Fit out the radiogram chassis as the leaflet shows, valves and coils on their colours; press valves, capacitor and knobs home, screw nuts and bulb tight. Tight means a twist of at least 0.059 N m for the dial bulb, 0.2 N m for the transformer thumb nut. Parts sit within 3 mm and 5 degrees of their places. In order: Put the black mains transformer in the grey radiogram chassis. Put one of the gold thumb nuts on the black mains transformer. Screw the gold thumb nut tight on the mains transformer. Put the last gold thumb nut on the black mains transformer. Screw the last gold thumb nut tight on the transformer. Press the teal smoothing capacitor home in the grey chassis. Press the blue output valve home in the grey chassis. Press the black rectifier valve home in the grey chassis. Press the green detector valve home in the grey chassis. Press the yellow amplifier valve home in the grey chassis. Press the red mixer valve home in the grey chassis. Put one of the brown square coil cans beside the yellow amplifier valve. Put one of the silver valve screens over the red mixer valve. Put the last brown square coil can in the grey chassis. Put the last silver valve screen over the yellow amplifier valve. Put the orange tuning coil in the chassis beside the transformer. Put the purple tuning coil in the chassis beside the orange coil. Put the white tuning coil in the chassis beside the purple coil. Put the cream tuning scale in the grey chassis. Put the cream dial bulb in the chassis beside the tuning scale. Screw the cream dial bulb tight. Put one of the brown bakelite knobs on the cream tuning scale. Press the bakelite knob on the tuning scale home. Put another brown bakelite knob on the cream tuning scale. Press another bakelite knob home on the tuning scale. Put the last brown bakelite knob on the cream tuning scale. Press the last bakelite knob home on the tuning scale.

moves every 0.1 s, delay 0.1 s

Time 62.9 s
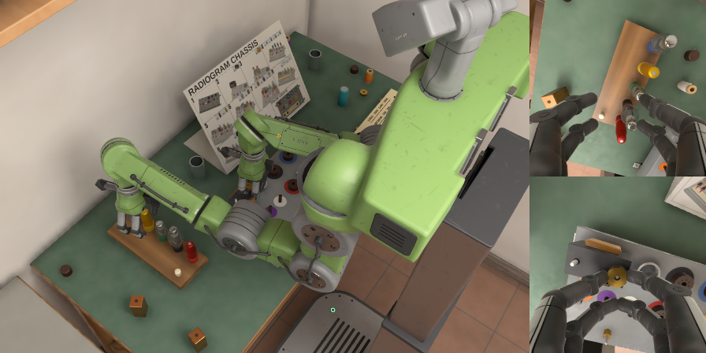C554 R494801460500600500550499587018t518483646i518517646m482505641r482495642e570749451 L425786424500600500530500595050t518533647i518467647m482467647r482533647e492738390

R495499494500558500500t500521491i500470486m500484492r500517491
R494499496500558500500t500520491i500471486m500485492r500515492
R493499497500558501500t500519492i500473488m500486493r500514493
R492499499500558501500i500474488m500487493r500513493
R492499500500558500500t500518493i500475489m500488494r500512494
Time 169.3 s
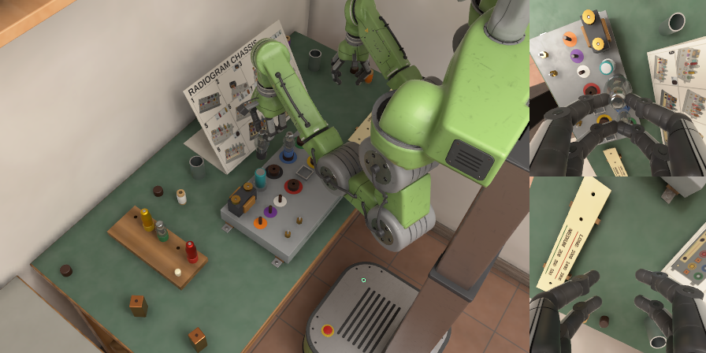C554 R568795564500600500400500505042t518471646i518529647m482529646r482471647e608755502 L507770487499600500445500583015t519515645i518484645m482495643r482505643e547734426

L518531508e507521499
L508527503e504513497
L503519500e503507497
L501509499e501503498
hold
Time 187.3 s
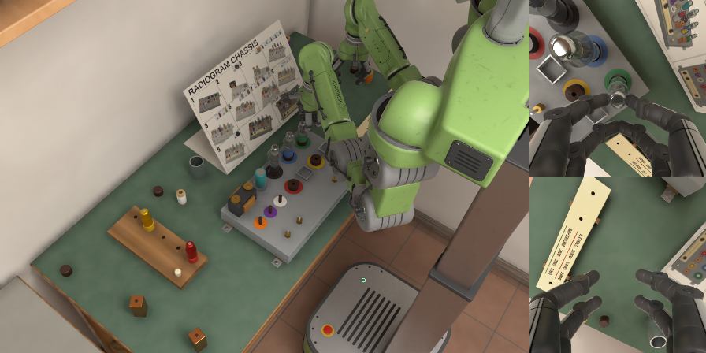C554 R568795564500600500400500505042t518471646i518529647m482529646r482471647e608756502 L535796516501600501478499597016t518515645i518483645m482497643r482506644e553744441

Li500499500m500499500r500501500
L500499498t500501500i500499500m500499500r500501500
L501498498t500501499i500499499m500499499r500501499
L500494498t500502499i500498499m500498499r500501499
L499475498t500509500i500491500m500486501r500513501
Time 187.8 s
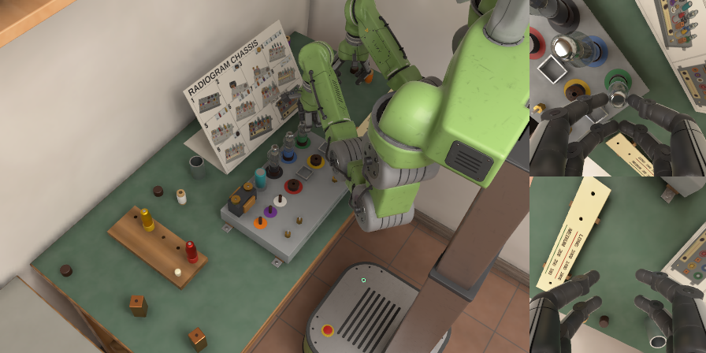C554 R568795564500600500400500505042t518471646i518529647m482529646r482471647e608756502 L535794516501600501478499597022t518519645i518481645m482494644r482510644e553744441

L496456496t500509501i500491501m500482502r500515502
L487449490t500505501i500495501m500484502r500513502
L476455482t500500501i500499501m500490501r500507501
L464471475m500495501r500504501
L456487470499501500500
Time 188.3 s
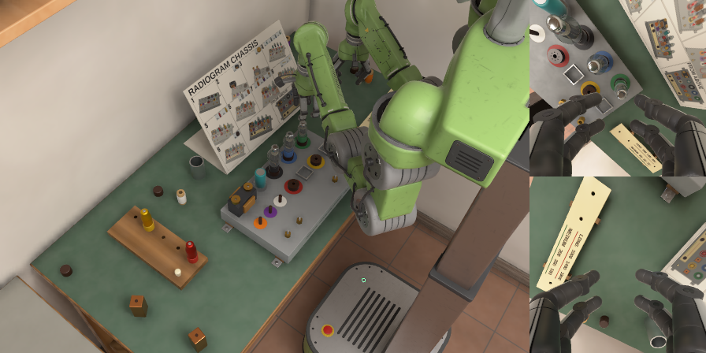C554 R568795564500600500400500505042t518471646i518529647m482529646r482471647e608756502 L526774510500600502478498597037t518526646i518473646m482475646r482525646e550733439

L452500467
L450505467499501500500
L450508467500501500500
L450508467500502501500
L450508466e485498489
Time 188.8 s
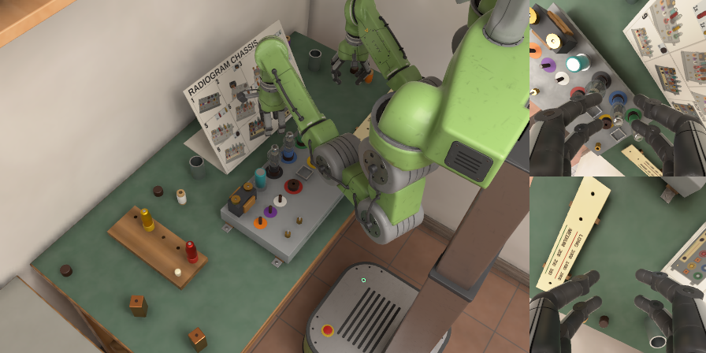C554 R568795564500600500400500505042t518471646i518529647m482529646r482471647e608756502 L501776494501600502480499598036t518526646i518473647m482474646r482526647e542734431

L451509466499501501500t501501500
L451509466
L451510467500501501500
L450509467500501501500
L451510467
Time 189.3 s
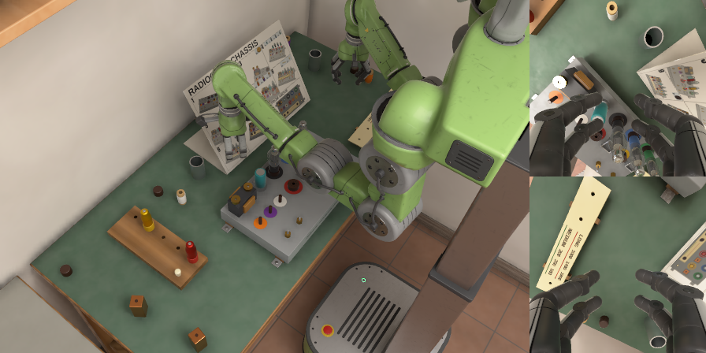C554 R568795564500600500400500505042t518471646i518529647m482529646r482471647e608755502 L476782477501600501482499598037t519527646i518473647m482474646r482526647e533733427

L451510467500501501500
L451510468500502501500
L451510468
L452510468
L452511467500501501500
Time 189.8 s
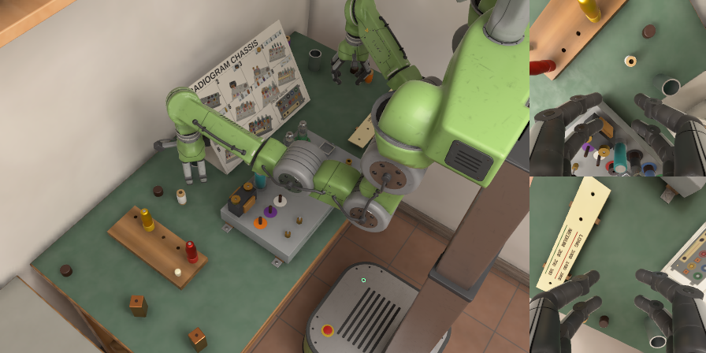C554 R568795564500600500400500505042t518471646i518529647m482529646r482471647e608755502 L450787460501600501484500599037t519527646i518473647m482474646r482526647e518731424

L452511468
L454510470500501502500
L459510473500501502500
L468514479
L477518485
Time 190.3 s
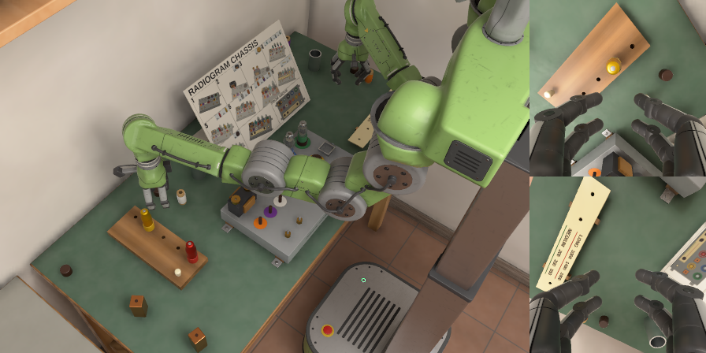C554 R568795564500600500400500505042t518471646i518529647m482529646r482471647e608755502 L429794445501600500486500599037t519527646i518473647m482474646r482526647e502727421

L488519492
L495515497
L500509500
hold
hold
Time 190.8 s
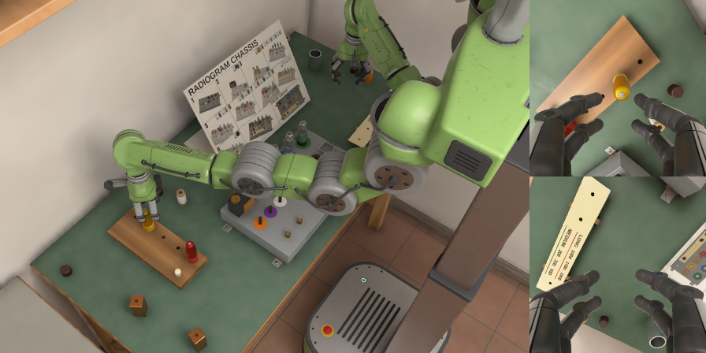C554 R568795564500600500400500505042t518471646i518529647m482529646r482471647e608755502 L425801443501600500485500599037t519527646i518473647m482474646r482526647e498728420

hold
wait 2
L502499501
L503499501
hold
hold
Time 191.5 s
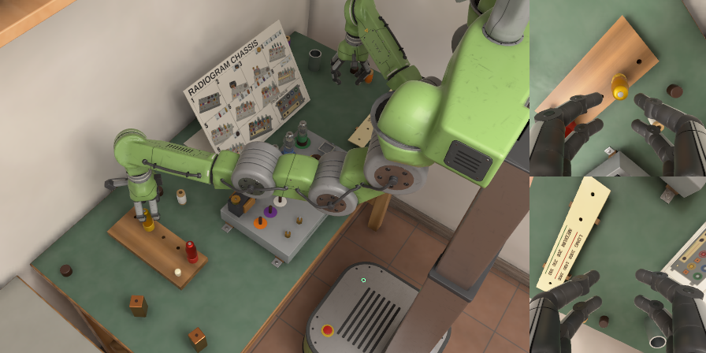C554 R568795564500600500400500505042t518471646i518529647m482529646r482471647e608755502 L425801443500600500485500599037t519527646i518473647m482474646r482526647e499728421

hold
L501506501
L500513502
L501516502
L501512501
hold
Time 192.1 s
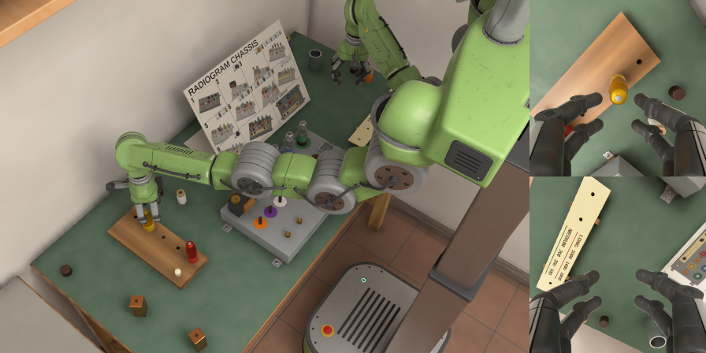C554 R568795564500600500400500505042t518471646i518529647m482529646r482471647e608755502 L425806444501600500486500599037t519527646i518473647m482474646r482526647e498729421

L501501499
hold
hold
L501498499t500498500i500503500m500503500r500497500
L500499499t500496500i500505500m500505500r500495500
